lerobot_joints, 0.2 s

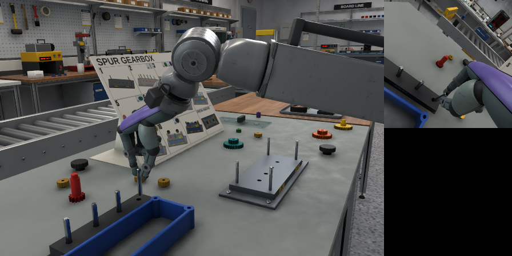R joints -46 103 240 -17 -69 28, 636 564 924, 0 0 -100, 94 34 0, 0, tips 15 40 122, 16 58 122, 6 36 84, -8 30 72, -17 31 64. Torso joints 467. Base. Camera 161 812 1137, 77 -59 -25, -61 -79 -2
{"j1.pos": -46.4, "j2.pos": 102.6, "j3.pos": 240.4, "j4.pos": -16.6, "j5.pos": -69.1, "j6.pos": 27.8, "grip.pos": 0, "thumb_x.pos": 15.3, "thumb_y.pos": 40.0, "thumb_z.pos": 122.3, "index_x.pos": 16.3, "index_y.pos": 58.4, "index_z.pos": 121.5, "middle_x.pos": 6.0, "middle_y.pos": 35.6, "middle_z.pos": 84.0, "ring_x.pos": -8.2, "ring_y.pos": 30.0, "ring_z.pos": 72.2, "little_x.pos": -16.8, "little_y.pos": 31.1, "little_z.pos": 63.6, "t1.pos": 467.5, "forward.pos": 0.0, "left.pos": 0.0, "turn_left.pos": 0.0}

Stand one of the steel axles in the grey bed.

{"j1.pos": -44.9, "j2.pos": 104.9, "j3.pos": 222.9, "j4.pos": -15.6, "j5.pos": -70.9, "j6.pos": 25.7, "grip.pos": 0, "thumb_x.pos": 16.3, "thumb_y.pos": 50.0, "thumb_z.pos": 118.2, "index_x.pos": 17.4, "index_y.pos": 52.5, "index_z.pos": 119.6, "middle_x.pos": 7.0, "middle_y.pos": 33.6, "middle_z.pos": 80.0, "ring_x.pos": -8.2, "ring_y.pos": 29.0, "ring_z.pos": 68.2, "little_x.pos": -16.0, "little_y.pos": 30.2, "little_z.pos": 60.3, "t1.pos": 467.4, "forward.pos": -0.3, "left.pos": 0.0, "turn_left.pos": 0.0}
